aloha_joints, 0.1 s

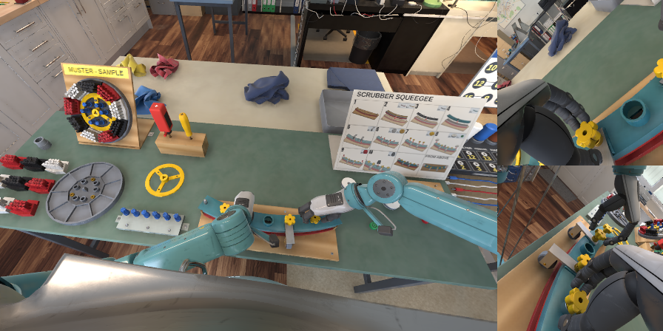R joints 43 50 -75 100 89 -47 -59, 344 -158 89, 1 2 -100, -4 100 2, 36, tips 15 21 124, 24 73 125, 6 73 125. L joints 10 16 -60 114 -20 -87 64, 327 48 90, 3 0 -100, -100 -6 -3, 36, tips 15 -21 124, 24 -73 126, 6 -72 125. Torso joints 476. Base. Camera 96 10 682, 57 8 -82, 14 -99 0
[0.167, 0.285, -1.039, 1.992, -0.344, -1.511, 1.116, 0.38, 0.015, -0.021, 0.124, 0.024, -0.073, 0.126, 0.006, -0.072, 0.125, 0.758, 0.875, -1.315, 1.743, 1.556, -0.817, -1.032, 0.38, 0.015, 0.021, 0.124, 0.024, 0.073, 0.125, 0.006, 0.073, 0.125, 0.476, 0.000, 0.000, 0.000]

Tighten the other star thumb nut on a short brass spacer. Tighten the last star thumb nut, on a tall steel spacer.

[0.132, 0.067, -0.994, 1.838, -0.573, -1.772, 1.392, 0.38, 0.016, -0.021, 0.125, 0.024, -0.073, 0.126, 0.007, -0.073, 0.125, 0.859, 0.730, -1.339, 1.537, 1.742, -1.154, -1.525, 0.38, 0.015, 0.021, 0.124, 0.024, 0.073, 0.125, 0.006, 0.073, 0.125, 0.475, 0.000, 0.000, 0.000]
